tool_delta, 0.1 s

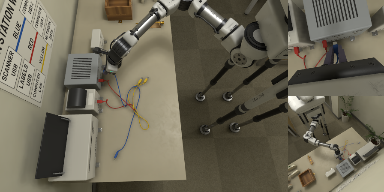R -216 800 442, -50 87 0, -2 -1 100, 15. Base. Camera 890, -2 94 35, 100 2 0

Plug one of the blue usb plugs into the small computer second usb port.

R495510517500501500493
